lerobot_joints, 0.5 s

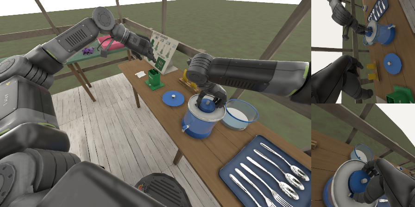R joints 109 9 -103 90 79 -106 134, 495 -45 203, 0 0 -100, 54 -84 0, 67, tips 15 6 124, 21 88 126, 3 89 125, -13 82 122, -27 84 110. L joints 106 64 -83 91 118 -62 -80, 549 288 331, 60 -3 -80, 4 100 0, 45, tips 15 -6 125, 15 -87 126, 6 -44 74, -10 -41 65, -22 -39 60. Torso joints 267. Base. Head 24 45. Camera 97 36 575, 60 29 -75, 40 -91 -2
{"right_j1.pos": 108.8, "right_j2.pos": 9.3, "right_j3.pos": -102.9, "right_j4.pos": 90.5, "right_j5.pos": 79.1, "right_j6.pos": -106.1, "right_j7.pos": 133.9, "right_grip.pos": 70, "right_thumb_x.pos": 14.9, "right_thumb_y.pos": 6.3, "right_thumb_z.pos": 124.4, "right_index_x.pos": 21.3, "right_index_y.pos": 87.9, "right_index_z.pos": 125.6, "right_middle_x.pos": 3.3, "right_middle_y.pos": 88.9, "right_middle_z.pos": 125.2, "right_ring_x.pos": -12.6, "right_ring_y.pos": 82.5, "right_ring_z.pos": 121.6, "right_little_x.pos": -27.4, "right_little_y.pos": 84.1, "right_little_z.pos": 109.6, "left_j1.pos": 105.8, "left_j2.pos": 64.5, "left_j3.pos": -83.0, "left_j4.pos": 90.7, "left_j5.pos": 118.4, "left_j6.pos": -62.3, "left_j7.pos": -79.9, "left_grip.pos": 46, "left_thumb_x.pos": 15.4, "left_thumb_y.pos": -5.9, "left_thumb_z.pos": 124.7, "left_index_x.pos": 14.8, "left_index_y.pos": -87.2, "left_index_z.pos": 125.7, "left_middle_x.pos": 6.2, "left_middle_y.pos": -43.7, "left_middle_z.pos": 73.9, "left_ring_x.pos": -9.8, "left_ring_y.pos": -40.7, "left_ring_z.pos": 65.4, "left_little_x.pos": -21.7, "left_little_y.pos": -38.6, "left_little_z.pos": 59.7, "t1.pos": 267.3, "forward.pos": 0.0, "left.pos": 0.0, "turn_left.pos": 0.0, "pan.pos": 23.9, "tilt.pos": 45.0}

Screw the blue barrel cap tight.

{"right_j1.pos": 110.8, "right_j2.pos": 12.4, "right_j3.pos": -104.0, "right_j4.pos": 96.4, "right_j5.pos": 76.0, "right_j6.pos": -100.3, "right_j7.pos": 125.5, "right_grip.pos": 78, "right_thumb_x.pos": 15.2, "right_thumb_y.pos": 2.0, "right_thumb_z.pos": 124.3, "right_index_x.pos": 21.4, "right_index_y.pos": 92.6, "right_index_z.pos": 125.5, "right_middle_x.pos": 3.4, "right_middle_y.pos": 93.5, "right_middle_z.pos": 125.2, "right_ring_x.pos": -12.6, "right_ring_y.pos": 87.3, "right_ring_z.pos": 121.7, "right_little_x.pos": -27.5, "right_little_y.pos": 88.3, "right_little_z.pos": 109.6, "left_j1.pos": 106.1, "left_j2.pos": 64.5, "left_j3.pos": -82.9, "left_j4.pos": 90.8, "left_j5.pos": 118.4, "left_j6.pos": -62.5, "left_j7.pos": -79.7, "left_grip.pos": 46, "left_thumb_x.pos": 15.4, "left_thumb_y.pos": -5.8, "left_thumb_z.pos": 124.7, "left_index_x.pos": 14.8, "left_index_y.pos": -87.7, "left_index_z.pos": 125.7, "left_middle_x.pos": 6.2, "left_middle_y.pos": -43.8, "left_middle_z.pos": 73.8, "left_ring_x.pos": -9.9, "left_ring_y.pos": -40.8, "left_ring_z.pos": 64.7, "left_little_x.pos": -21.5, "left_little_y.pos": -38.6, "left_little_z.pos": 59.7, "t1.pos": 265.6, "forward.pos": 0.0, "left.pos": 0.1, "turn_left.pos": 0.0, "pan.pos": 23.9, "tilt.pos": 45.0}
